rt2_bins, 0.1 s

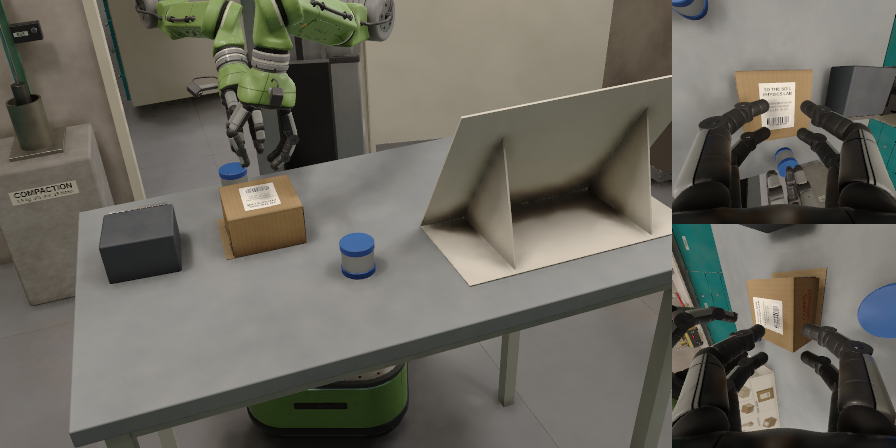R 357 -48 135, 65 23 -73, -69 -24 -68, 40, tips 19 -28 146, 18 27 146, -18 28 146, -18 -28 146. L 457 -11 152, 18 -21 -96, 28 -93 26, 34, tips 19 25 146, 18 -24 147, -18 -24 146, -18 24 147. Base. Camera 1475 223 635, -85 -10 -52, -7 99 -8

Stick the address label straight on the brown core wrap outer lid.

0 128 128 128 128 128 128 175 128 128 128 128 128 128 128 128 128 128 128 128 129 127 130 128 128 128 188 128 128 128 128 128 128 128 128 128 128 128 128 128 128 128
